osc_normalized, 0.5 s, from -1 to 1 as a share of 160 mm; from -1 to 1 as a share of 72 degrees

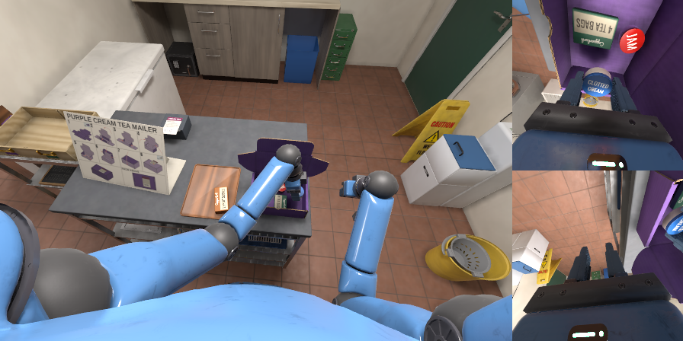R 487 -285 150, 38 -1 -93, 1 100 0, 30. L 506 -110 93, -1 -26 -97, 100 -2 -1, 50. Base. Camera 100 6 837, 55 6 -83, 10 -99 0

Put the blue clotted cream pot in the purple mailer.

[0.000, 0.000, 0.000, 0.000, 0.000, 0.000, 0.36, -0.004, -0.013, -0.371, 0.040, -0.001, -0.004, 0.14, 0.000, 0.000, 0.000]
